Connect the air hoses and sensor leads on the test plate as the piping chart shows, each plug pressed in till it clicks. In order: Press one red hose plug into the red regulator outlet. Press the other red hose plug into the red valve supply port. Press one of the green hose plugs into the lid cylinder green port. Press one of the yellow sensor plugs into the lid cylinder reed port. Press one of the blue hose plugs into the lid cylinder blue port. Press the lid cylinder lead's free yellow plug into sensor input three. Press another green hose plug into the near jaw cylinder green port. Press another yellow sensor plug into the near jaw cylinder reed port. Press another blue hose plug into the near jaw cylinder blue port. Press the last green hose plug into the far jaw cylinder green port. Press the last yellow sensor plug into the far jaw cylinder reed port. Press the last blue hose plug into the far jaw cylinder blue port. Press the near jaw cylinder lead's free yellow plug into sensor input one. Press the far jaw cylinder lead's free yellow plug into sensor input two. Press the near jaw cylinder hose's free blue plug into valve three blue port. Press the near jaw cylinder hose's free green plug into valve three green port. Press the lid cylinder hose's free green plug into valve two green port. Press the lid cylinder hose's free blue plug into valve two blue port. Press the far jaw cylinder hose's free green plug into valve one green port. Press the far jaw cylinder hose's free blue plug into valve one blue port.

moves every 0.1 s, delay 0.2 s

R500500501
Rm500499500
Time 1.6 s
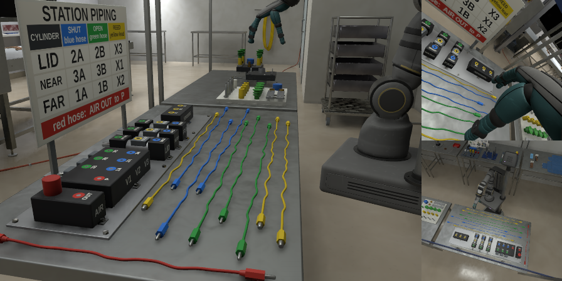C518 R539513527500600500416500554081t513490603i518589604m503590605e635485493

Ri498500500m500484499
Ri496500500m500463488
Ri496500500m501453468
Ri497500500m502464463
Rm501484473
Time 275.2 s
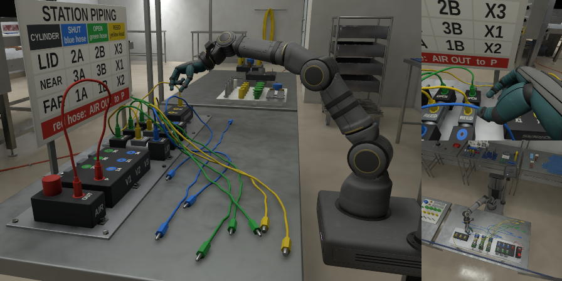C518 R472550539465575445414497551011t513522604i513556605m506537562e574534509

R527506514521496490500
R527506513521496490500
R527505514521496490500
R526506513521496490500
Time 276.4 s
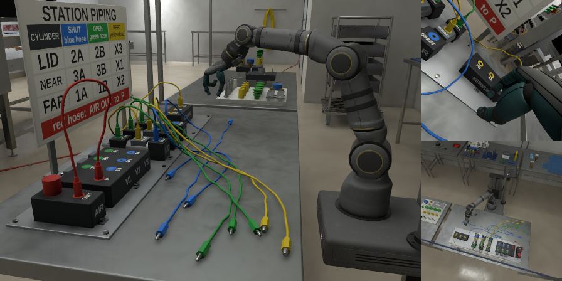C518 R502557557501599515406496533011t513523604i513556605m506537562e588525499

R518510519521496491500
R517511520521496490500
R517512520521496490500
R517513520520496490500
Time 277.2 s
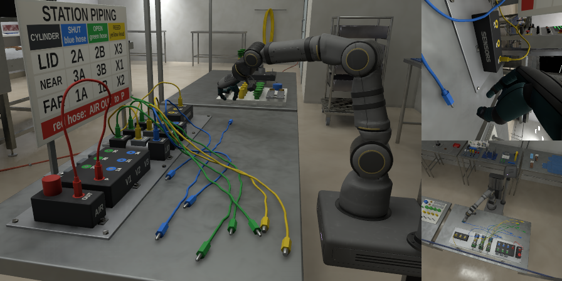C518 R516566573518577561403504523011t513523604i513556605m506537562e596522494

R501520502
hold
R500502500
hold
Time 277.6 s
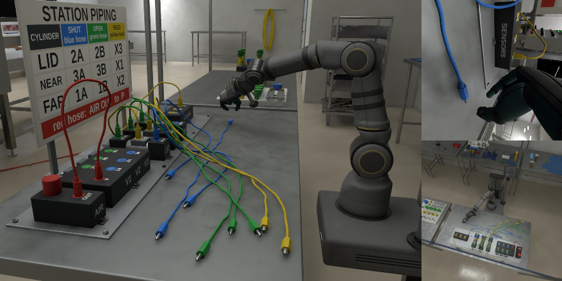C518 R517575575519571567403506522011t513523604i513556605m506537562e596522494

hold
R497510498500499500500
R495520497499498501500
R495528498
R497527500
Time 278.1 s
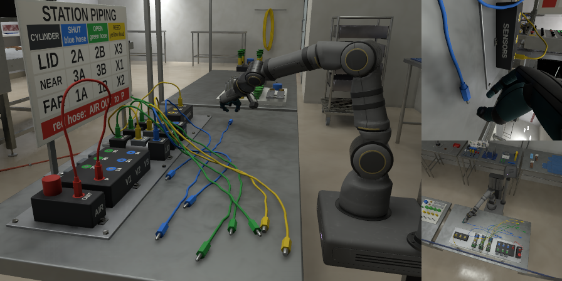C518 R517577575519571567403506522011t513523604i513556605m506537562e595522494

R499522502
R500516503
R501508503
hold
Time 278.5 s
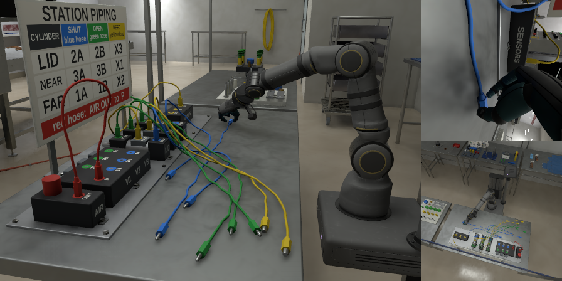C518 R516585574518572567402505520011t513523604i513556605m506537562e592523495

hold
Rt500502500i500498500
Rt500505500i501496500
hold
Rt500504500i501495500
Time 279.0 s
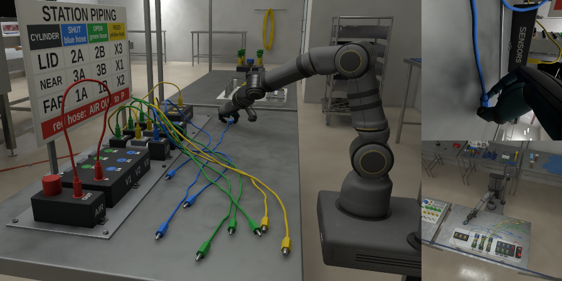C518 R516587575517572567402504520011t513523604i512556605m506537562e592523495

Rt500504500i501495500
Rt500504500i501494500
Rt500499500
Rt501507498i502490497m500500499
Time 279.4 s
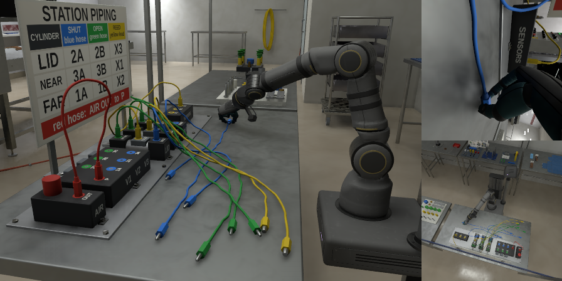C518 R516587574517572567402504520006t513528605i512554606m506537562e592523495

Rt501516494i503482493m500500497
Rt502523490i504476489
Ri504477490m500500497
R501504501m500500497
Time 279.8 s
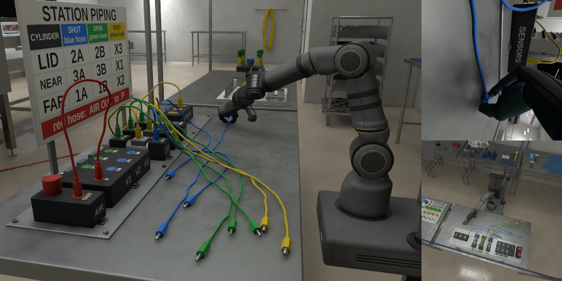C518 R516587575517572567402504520002t513530604i513552606m506537560e592523495

R501503500i503477490
R501493499m500500497
R499479497498501499500
R495464494494501502500t502517493i504480492m500500498
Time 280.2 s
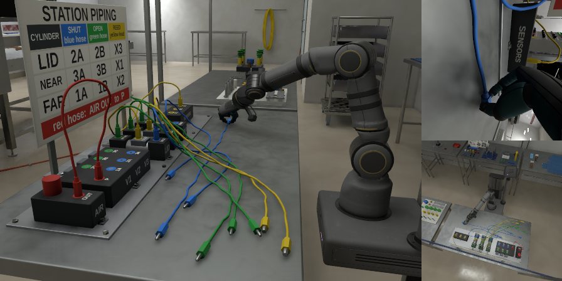C518 R516587575517572567402504520001t513531604i513551605m506537557e592523495

R490459489489502504500t501511496i502487495m500500498
R486463486484503506500t501509497i502490496m500500498
R483471484481503508500t500509497i502490497
R482476484479504509500m500501498
